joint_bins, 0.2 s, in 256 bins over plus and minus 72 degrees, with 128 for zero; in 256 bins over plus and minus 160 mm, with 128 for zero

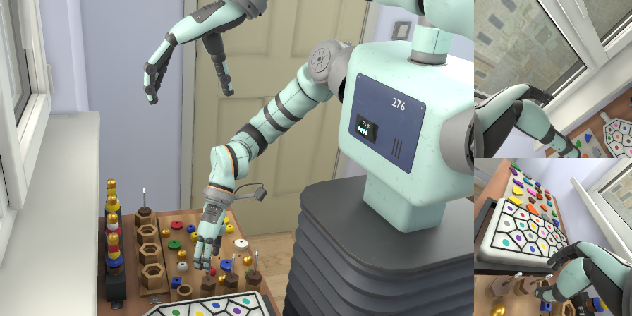R joints 24 33 -41 120 56 -86 40, 384 -71 114, 0 0 -100, 71 70 0, 40, tips 13 13 105, 20 66 105, 6 66 105. L joints 124 57 -83 100 122 -98 100, 482 84 530, 0 0 -100, -100 0 0, 81, tips 13 10 103, 18 -89 104, 3 -90 105. Torso joints 312. Base. Camera 637 590 705, -36 -82 -45, -93 37 8

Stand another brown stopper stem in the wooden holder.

125 127 126 122 122 137 122 115 128 128 128 128 127 128 128 128 128 128 128 128 128 128 128 128 255 128 128 128 128 128 128 128 128 128 128 128 128 128
